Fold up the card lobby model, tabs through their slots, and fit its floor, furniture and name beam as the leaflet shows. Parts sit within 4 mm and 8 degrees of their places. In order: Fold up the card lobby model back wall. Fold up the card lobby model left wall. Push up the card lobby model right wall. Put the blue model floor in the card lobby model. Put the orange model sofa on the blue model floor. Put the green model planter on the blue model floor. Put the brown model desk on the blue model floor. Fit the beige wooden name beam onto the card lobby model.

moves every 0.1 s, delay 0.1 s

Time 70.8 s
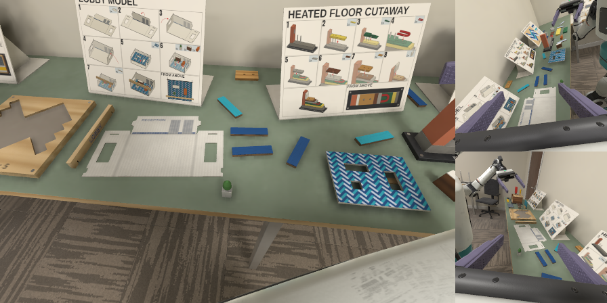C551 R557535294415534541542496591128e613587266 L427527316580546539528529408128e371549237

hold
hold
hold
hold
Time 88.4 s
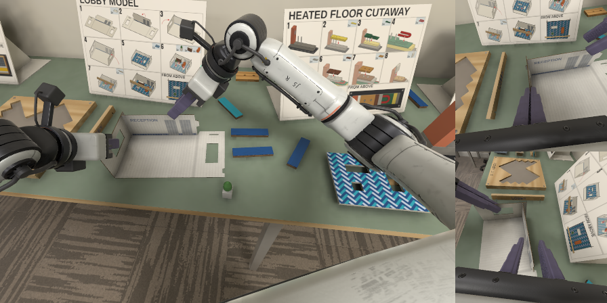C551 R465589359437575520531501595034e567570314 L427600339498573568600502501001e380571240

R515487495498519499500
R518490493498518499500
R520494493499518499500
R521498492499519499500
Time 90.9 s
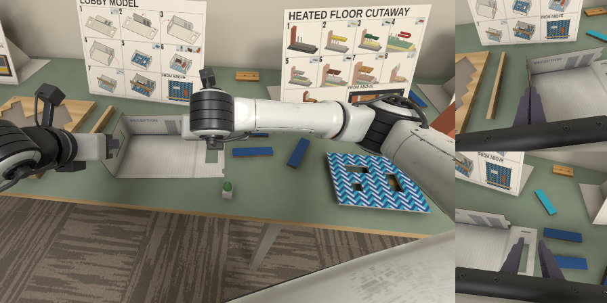C551 R494606349499581559600500501034e568563317 L427600339498573568600502501001e380571240

R500513500e502496501
R499509500e500496502
R498505500e498496502
R495503500
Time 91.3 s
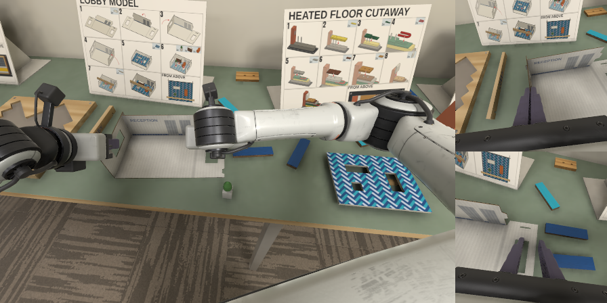C551 R494612349499580559600500501034e569561317 L427600339498573568600502501001e380571240

R493503500
R493502500
R495500501
R495496501e498494502
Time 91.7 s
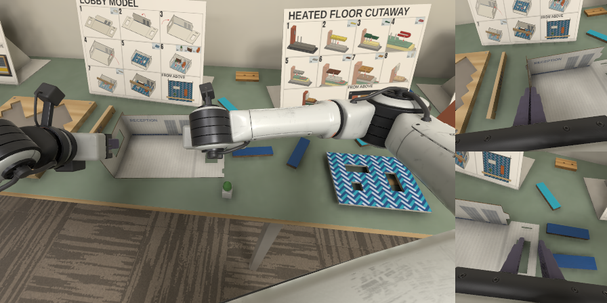C551 R493612350500580559600499501034e567560318 L427600339498573568600502501001e379571240

R496491500e498488504
R496488499e498487504
R495487499e496489503
R494487499e497490503
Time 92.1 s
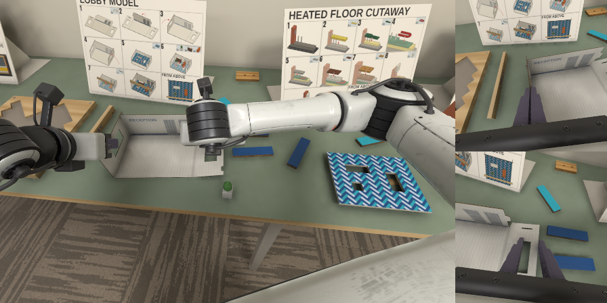C551 R492609350500581559600500501035e567556319 L427600339497573568600502501001e380571240

R493487499e495494502
R492487499e494494502
R495493499e497497501
R506506499
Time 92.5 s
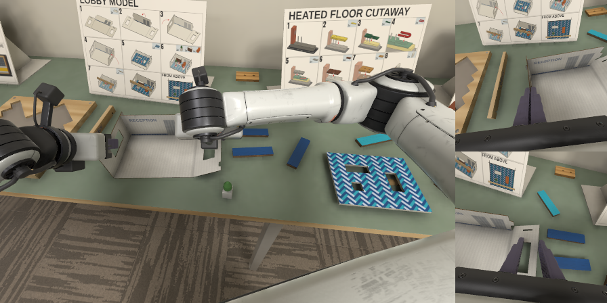C551 R490604350500581559600499501035e565553320 L427600339497573568600502501001e380571240

R513517499
R510521500
R503519501
R496512500
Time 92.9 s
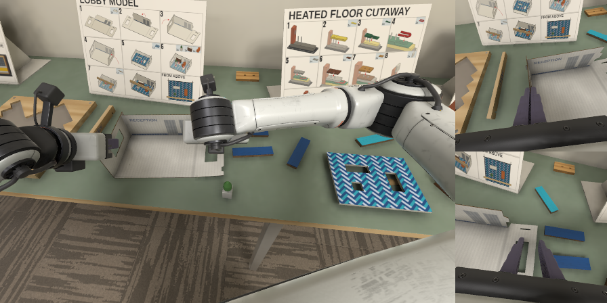C551 R494609349499581559600500501034e569555319 L427600339498573568600502501001e379571240

R493503500
R495497500
R495492500
R494485499
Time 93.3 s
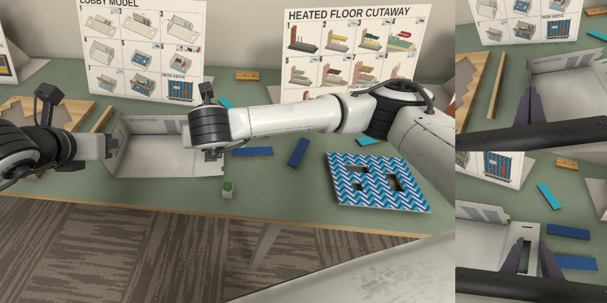C551 R492612350500581559600500501035e567557319 L427600339498573568600502501001e380571240

R491479499
R487477499e488486504
R483479499e484480505
R481483499e481481504
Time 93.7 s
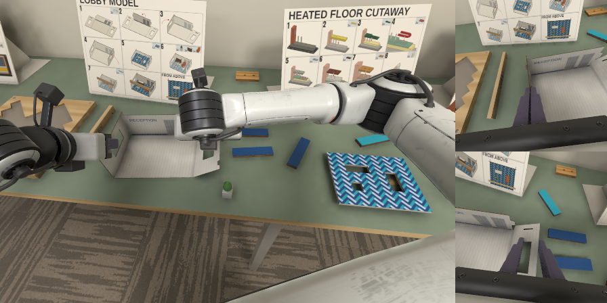C551 R489604350500581559600500501035e564553320 L427600339498573568600502501001e379571240

R478489499e479489502
R475498499e477497500
R477504500e480500499
R488504500
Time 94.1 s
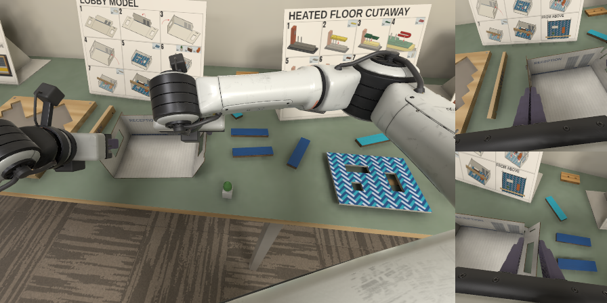C551 R481599349500581559600500501035e555547321 L427600339498573568600502501001e380571240

hold
hold
R499501500500500500466
R499502500500500499500
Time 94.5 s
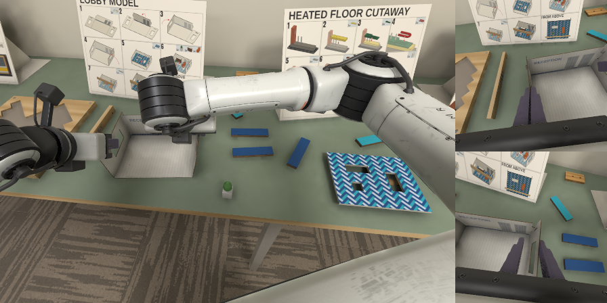C551 R478600349499581559600500501035e552547321 L427600339498573568600502501001e380571240

R499503500500500498500
hold
R499502501
hold
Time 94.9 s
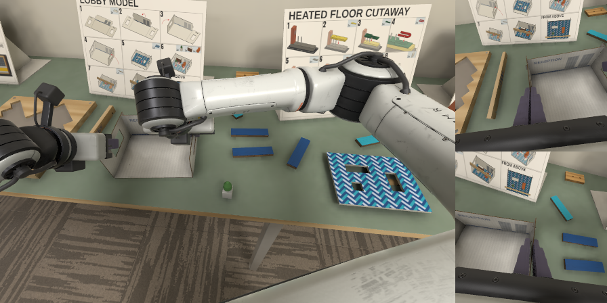C551 R477600349501581559600498501002e551547321 L427600339498573568600502501001e380571240

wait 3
R500501501500500499538 L501501500500500500540
L501501500500500500540
L501501500500501500540
L501501500500501500540
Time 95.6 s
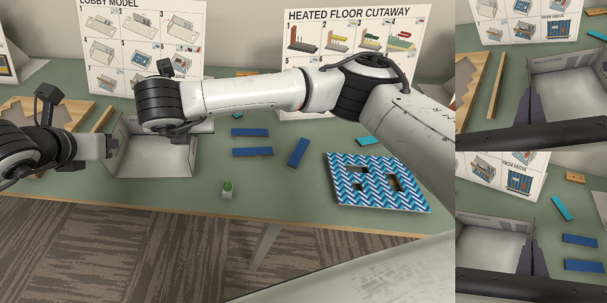C551 R477600349501581559600498502012e551547321 L427600339498573568600502501001e380571240

L500501500500500500540
L500501501500500500540
L500501501500500501540
R500500500 L500500501500500501540
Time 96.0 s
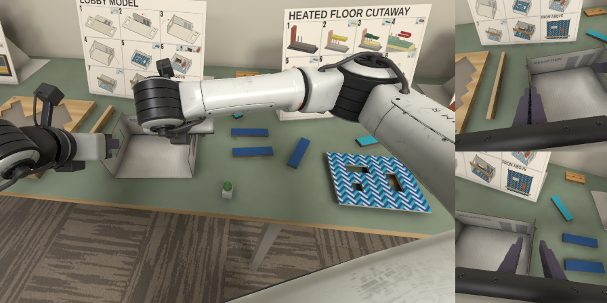C551 R477601349501581559600497501040e551547321 L427600339498573568600502500014e380571240

L500499500500500500540
L500499500500500500536
L500500500
hold
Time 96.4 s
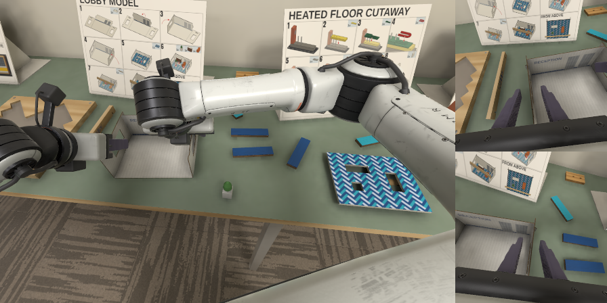C551 R477601349501581559600497501040e551547321 L427600339498573568600503500058e380571240

hold
hold
R501493500500498501500 L500491500500497499500
R501479500501494501500 L501476501500493499500
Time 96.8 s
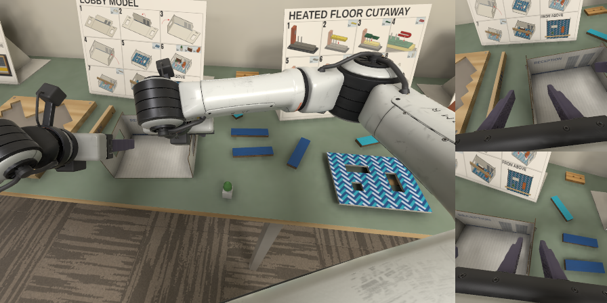C551 R477600349501581559600498502040e551547321 L427600339497573568600503501077e380571240

R508470503503490501500 L505464505500489500500
R521470507503488501500 L511459512499486500500
R533475510503487502500 L518460519498484499500e528479555
R539481512503487502500 L524464524499485499500e530464555
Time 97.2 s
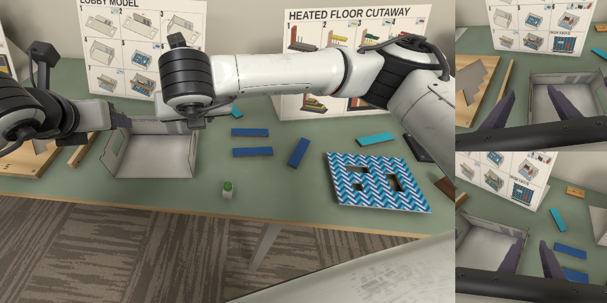C551 R483588351490578562598499517040e561542322 L431584343487574566598501519077e386568253

R541486513503487502500 L528474528499485500500e532457550
R542487513504487502500 L531486532499484500500e538456545
R542488513504487501500 L534495534499484499500e544459539
R542487513503487501500 L535500534500484499500e550463533
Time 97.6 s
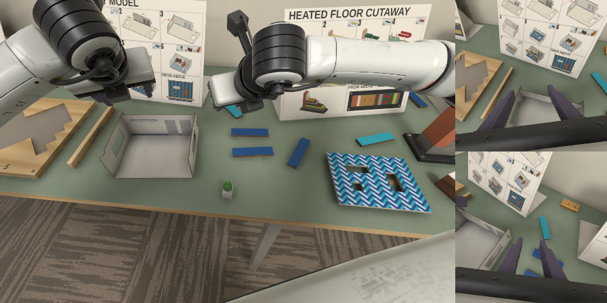C551 R502582357475574562593500537040e590540316 L443575356472575559591501542077e400551275

R542487513503488502500 L534506534500485499500e553467526
R541487512503488502500 L534512534500486499500e558477520
R535489510503490501500 L529514529500488498500
R526492508502493501500 L521513521500492498500
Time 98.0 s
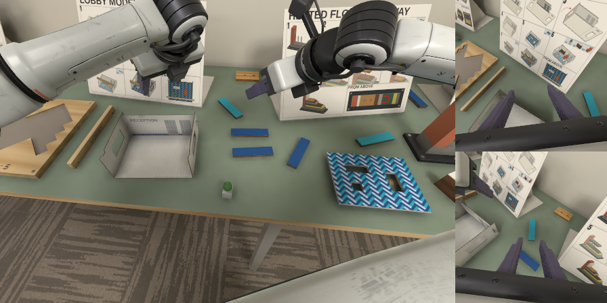C551 R520576362462570560585500553040e614537300 L458577370459576550578501562077e425536288

R515495505501496500500 L512509512500496499500
R506499502 L506506505
R501500501
R500500501500500500500
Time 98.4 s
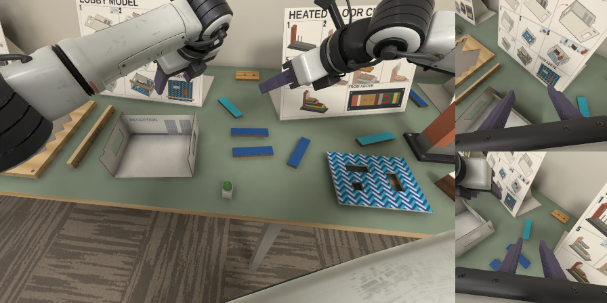C551 R525574364458569559582500558040e621537292 L463580375457577547574501567077e439536290

R500500500
hold
hold
hold
B498500494
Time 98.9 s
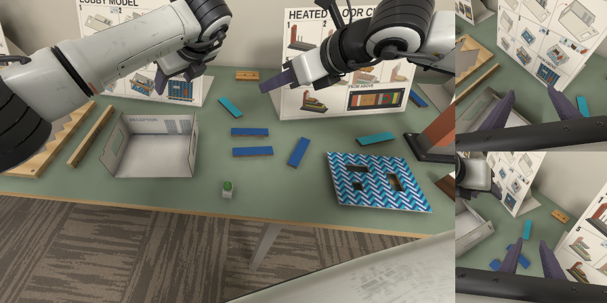C551 R525574364458569559581500558040e621537292 L463580375457577548575500567077e439536290

B493500484
B488500473
R502499499 B484501463
L501499500 B481501454
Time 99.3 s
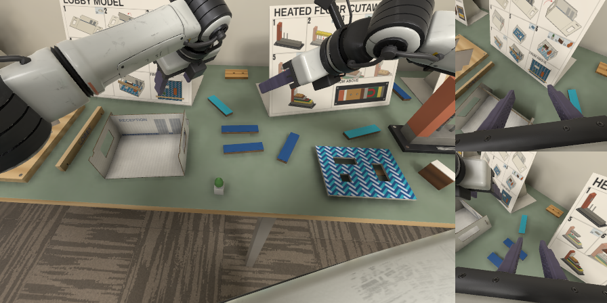C551 R525574364458569559582500558040e619537295 L463580375457577548575500566077e437536290

B477501445
L502499500 B474501437
R501500499 B471502431
B469502427
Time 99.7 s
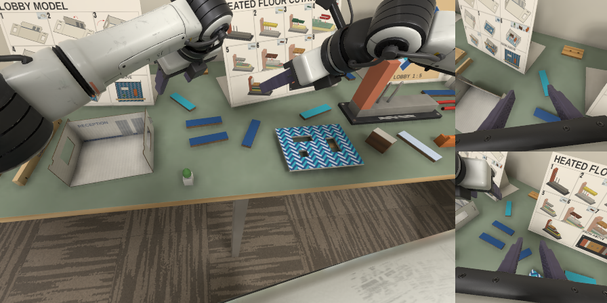C551 R526574364458569559582500558040e618537296 L463580375457577547575500567077e437536289

L500500500 B468502424
B468502423
R500500500 B468503423
R500500500 B468503425
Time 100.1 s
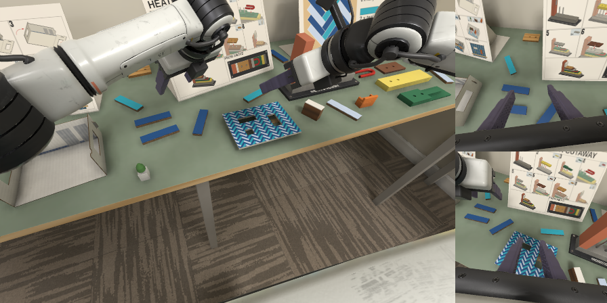C551 R526574364458569559581500558040e618537297 L463580375457577547575501567077e437536290

B470502429
B473501434
B475501440
L499500500 B478501447
